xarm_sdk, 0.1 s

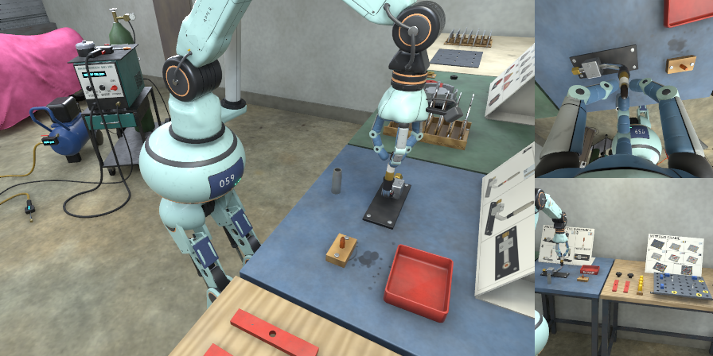R 521 57 161, 0 -1 -100, -54 -84 1, 19, tips 0 -17 147, 15 9 147, -15 9 147. Base. Camera 701 -571 518, -54 64 -55, 78 62 -4
arm.set_servo_cartesian([521.2, 57.0, 161.3, 179.6, -0.1, -32.8])
arm.set_gripper_position(112)
arm.move_thumb(0.0, -17.1, 146.8)
arm.move_index(15.3, 9.0, 146.8)
arm.move_middle(-14.9, 8.6, 146.6)
base.move(0.0, 0.0, 0.0)

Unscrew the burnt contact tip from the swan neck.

arm.set_servo_cartesian([521.0, 57.1, 161.3, 179.6, -0.1, -32.2])
arm.set_gripper_position(99)
arm.move_thumb(0.0, -14.6, 146.8)
arm.move_index(12.7, 7.4, 146.9)
arm.move_middle(-13.1, 7.2, 146.7)
base.move(-0.1, 0.0, 0.0)
